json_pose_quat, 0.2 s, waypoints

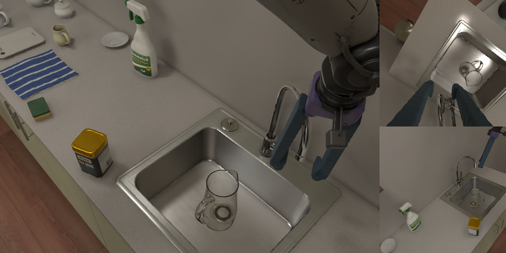R 825 -53 242, 21 22 -95, -70 71 1, 60. Camera 396 -372 864, 30 62 -73, 90 -44 0
{"arm": {"position": [0.825, -0.053, 0.242], "rotation": [0.143, -0.375, 0.914, 0.064], "gripper": 0.060}}

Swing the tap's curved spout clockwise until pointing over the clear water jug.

{"arm": {"position": [0.832, -0.057, 0.247], "rotation": [0.159, -0.391, 0.904, 0.070]}}
